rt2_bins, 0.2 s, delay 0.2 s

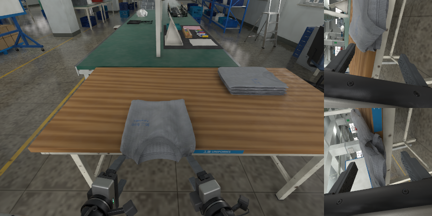R 394 -96 16, 93 27 -26, -22 -15 -96, 84. L 394 130 13, 92 -18 -35, -34 5 -94, 84. Base. Head 0 38. Camera 126 0 480, 79 0 -61, 0 -100 0

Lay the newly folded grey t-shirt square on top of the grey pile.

0 128 129 127 130 129 121 59 128 127 127 128 125 129 61 128 128 128 128 128
